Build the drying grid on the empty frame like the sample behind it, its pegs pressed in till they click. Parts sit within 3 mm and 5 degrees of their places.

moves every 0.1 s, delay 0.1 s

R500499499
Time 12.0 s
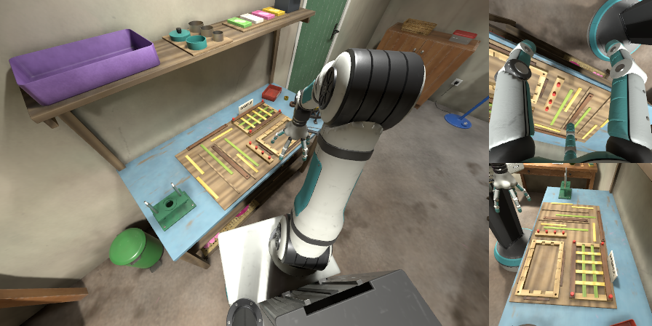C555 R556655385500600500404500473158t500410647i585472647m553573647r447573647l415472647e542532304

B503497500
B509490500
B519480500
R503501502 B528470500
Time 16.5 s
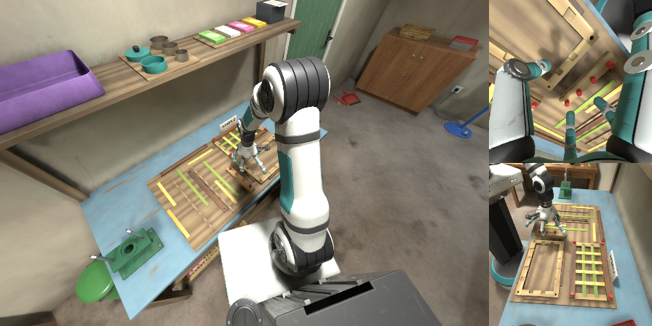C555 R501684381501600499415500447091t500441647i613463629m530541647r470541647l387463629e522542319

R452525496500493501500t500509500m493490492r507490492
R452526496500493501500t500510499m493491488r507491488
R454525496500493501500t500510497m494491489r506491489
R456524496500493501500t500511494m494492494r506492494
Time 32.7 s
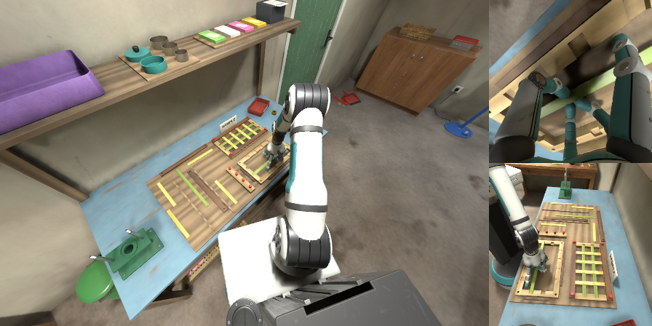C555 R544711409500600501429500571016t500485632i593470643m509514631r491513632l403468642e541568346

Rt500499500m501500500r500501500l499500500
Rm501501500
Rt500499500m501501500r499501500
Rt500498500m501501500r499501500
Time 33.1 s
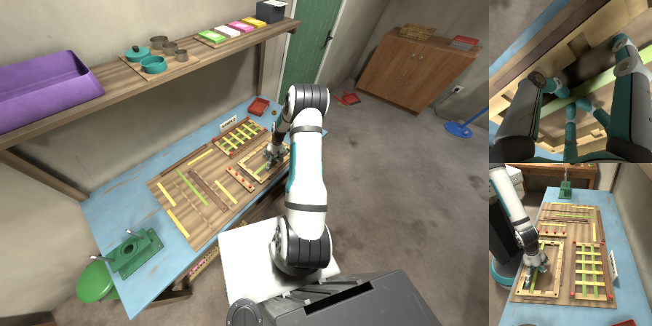C555 R544711409500600501429500571017t500484632i593470643m510514632r491513632l404469642e541568346

Rt500496500i502499499m502503500r497503500l498499499
Rt500494500i508497495m503504500r496504500l494498496
Ri512496492l492497494
R501500499t500495501i512496491m501502501l491497493
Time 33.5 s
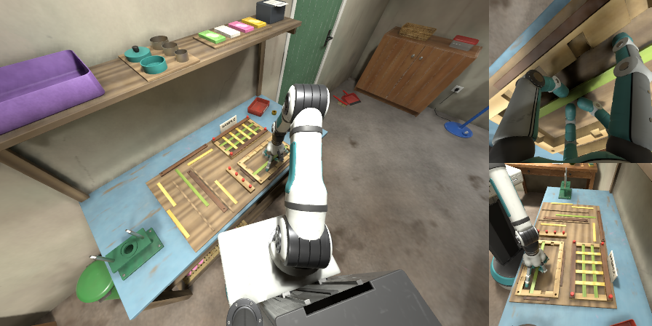C555 R544711409500600501429500571023t500481632i596469642m512517631r488516632l400468640e541568346

Rt500496501i510497493m501501501l495498496
Rt500496502i507498495r500501501l496498496
R501500498t500496502i505498496l496499496
Rt500495502i503499497
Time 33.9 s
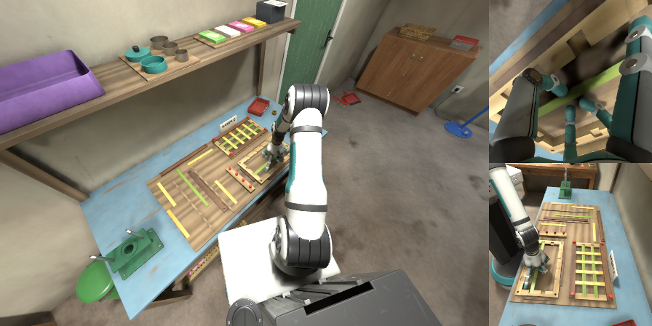C555 R544711409500600501429500571029t500479631i610464632m513518632r487518632l393465634e541568346

Rt500495502l497499497
R501499498500501500500
R499492497t500495503
R495484495500502500500
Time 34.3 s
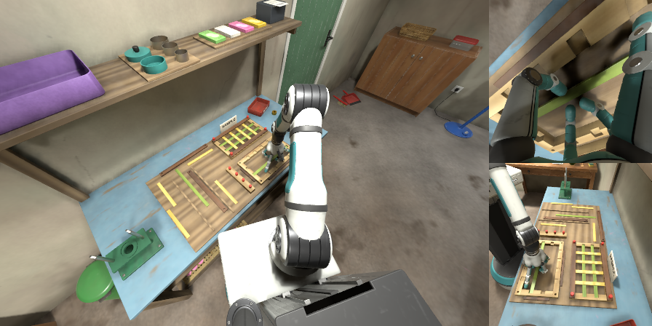C555 R544711409501600500430500571030t500477632i612463629m513519632r487519633l394466635e541568346

R482481491501507500500t500499501
R468483486501512500500t500503499
R458487483500516500500
R453490481500517501500
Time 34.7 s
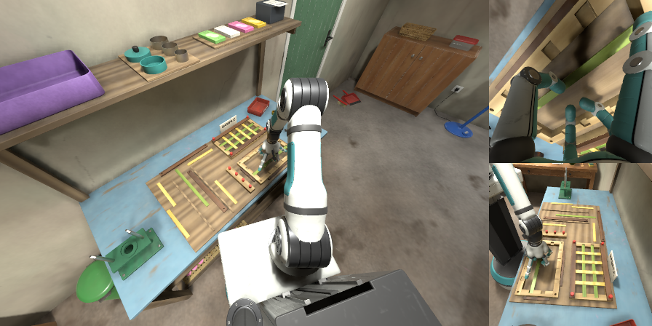C555 R535704405501600501439500579031t500475634i613463629m513519632r487519633l394466635e536562342

R452492480500518501500t500501499
R452493479500518501500
R452495480500518501500
R452496480500518501500
